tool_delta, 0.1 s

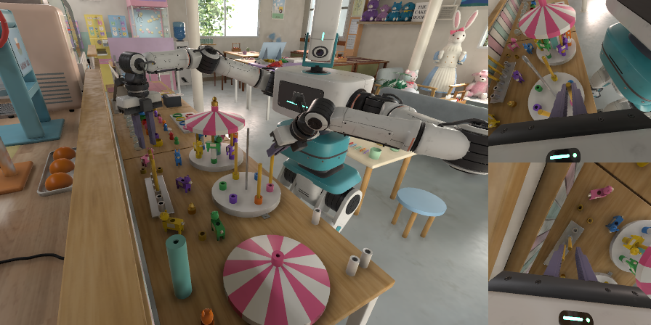R -327 365 794, 0 100 0, 65 0 76, 30. L 104 367 746, -32 71 63, 89 -1 46, 11. Base. Camera 549, 1 48 88, 100 -2 0

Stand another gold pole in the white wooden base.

R499500502500500500500 L499500501500500500489
